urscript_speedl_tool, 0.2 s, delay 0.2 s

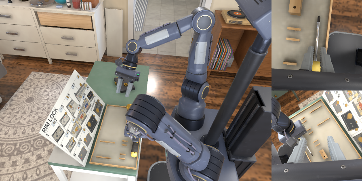R -46 673 684, -23 83 -51, -84 10 54, 44. L 25 916 603, 4 91 42, 100 0 -8, 13. Base. Camera 948, 2 69 72, 100 -3 0

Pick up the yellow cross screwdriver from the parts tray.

speedl(in_tool([0.000, 0.000, 0.000, 0.00, 0.00, 0.00]), a=5) # right
rq_move(152) # right
speedl(in_tool([-0.004, -0.001, 0.013, 0.00, 0.00, 0.00]), a=5) # left
rq_move(224) # left
set_base([0.000, 0.000, 0.00])
